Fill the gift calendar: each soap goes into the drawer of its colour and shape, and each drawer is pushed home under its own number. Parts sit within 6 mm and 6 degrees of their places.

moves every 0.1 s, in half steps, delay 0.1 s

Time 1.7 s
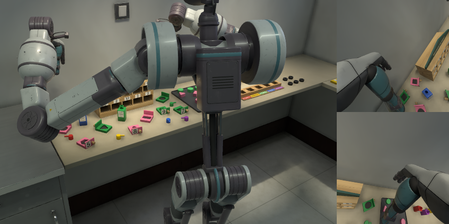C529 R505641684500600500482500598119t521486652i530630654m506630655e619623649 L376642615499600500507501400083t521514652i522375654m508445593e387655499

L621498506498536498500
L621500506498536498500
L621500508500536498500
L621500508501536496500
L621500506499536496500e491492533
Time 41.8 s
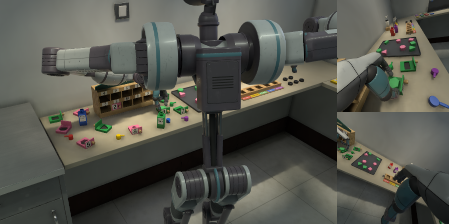C529 R652641633500600500460500591119t521486652i530630654m506630655e706565506 L498711650524596484447499415029t521475653i521407655m509446592e386621571

L514478482526536532500t500510500i500491500
L519490475533544537500t500508500
L520496471539546539500
L519500467544548536500
L517502469541542529500
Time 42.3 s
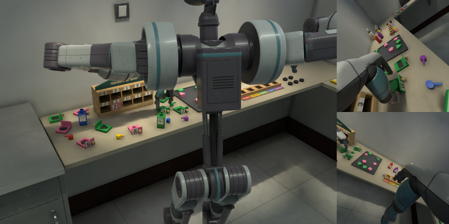C529 R652641633500600500460500591119t521486652i530630654m506630655e706565506 L501708646493599509421500438044t521486653i521398655m509446593e387617575

L513502474531532519500
L508500481518520510500
L504500491
hold
hold
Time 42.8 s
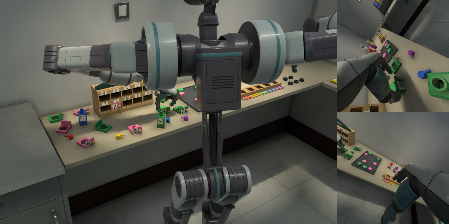C529 R652641632500600500460500591119t521486652i530630654m506630655e706565506 L503708642485594531410500456044t521486653i521398655m509446593e387620573

hold
hold
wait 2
L500512500
L500526502502500500500e504512501
L500540502e506520501
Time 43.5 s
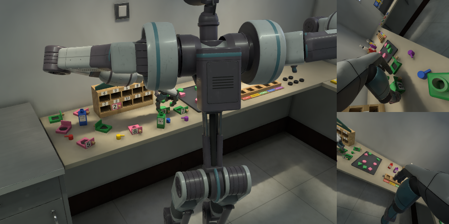C529 R652641632500600500460500591119t521486652i530630654m506630655e706564506 L503710642485594531410500456044t521486653i521398655m509446593e387621574

L498542502t500497500i500501500e506524499
L500538498t500493500i500505500e506522499
L500524498t500490500i500508500
L500512500t500489500i500511500
Lt500496500i500506500
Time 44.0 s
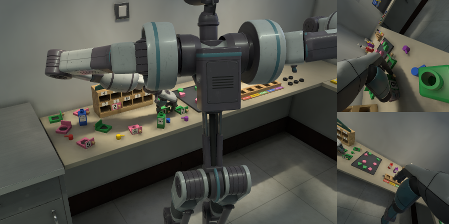C529 R652641633500600500460500591119t521486652i530630654m506630655e706564506 L502718642485594531410500456034t521479653i521403655m509446593e388625574

Lt501494499i501507499m500500499
Lt502484497i503517497m500500496
Lt502473494i504527494
Lm500500496
Lt502472494i504528494m500500496
Lm500500496
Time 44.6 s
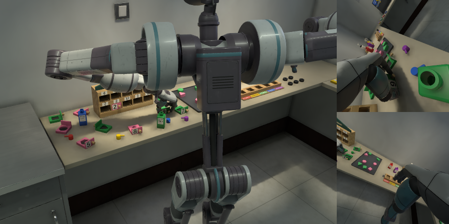C529 R652641633500600500460500591119t521486652i530630654m506630655e706564506 L503718642485594531410500456030t521476653i522406654m509446589e388626573

Lm500500496
Lm500500496
L500498500
L498486498m500500496
L495470497
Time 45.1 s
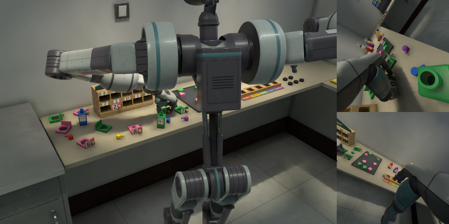C529 R652641633500600500460500591119t521486652i530630654m506630655e706564506 L502718642485594531410500456030t521476653i522407655m509446582e388626573

L479454492
L461444482500498500500m500498498
L437442471500496500500
L418444463500494500500e450440414
L403450458500494500500
